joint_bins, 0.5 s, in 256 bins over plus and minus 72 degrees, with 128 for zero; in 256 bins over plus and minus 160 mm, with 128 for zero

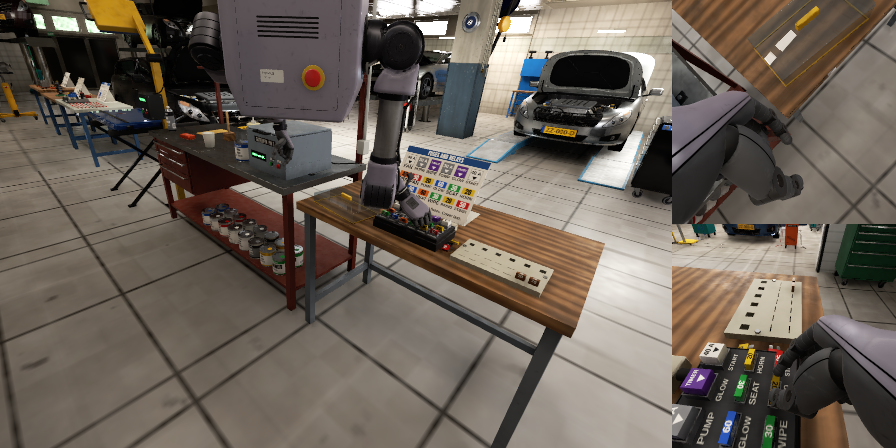R joints -4 -2 80 -45 -87 155, 362 -397 89, 40 -33 -86, -72 -69 -7, 5, tips 15 32 124, 22 61 126, 5 43 75, -11 40 66, -27 38 59. L joints 55 -1 32 6 -90 -46, 598 259 217, -46 34 -82, -51 65 56, 24, tips 15 -20 124, 23 -73 125, 5 -44 74, -11 -40 66, -27 -38 59. Torso joints 664. Base. Camera -783 -204 631, 88 12 -46, 15 -99 4

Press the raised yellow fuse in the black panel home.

136 132 126 143 113 120 4 128 126 127 129 129 128 128 128 128 128 128 128 128 128 129 128 128 128 128 128 128 63 128 128 128 128 128 128 128 128 128 128 128 128 128 128 128 128 128 128 128
